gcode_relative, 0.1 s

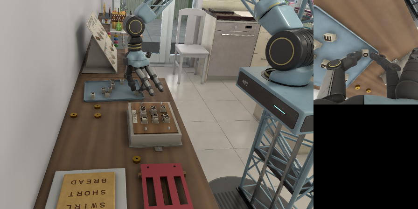R 544 -329 42, -7 9 -99, -56 82 11, 23, tips 0 -24 176, 30 125 157, 0 22 178, -30 124 157. Base. Camera 728 715 545, -23 -84 -48, -97 23 7

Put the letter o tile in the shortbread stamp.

G91 G1 X0.6 Y-0.7 Z-1.9 A0.0 B0.0 C0.0 S22.9
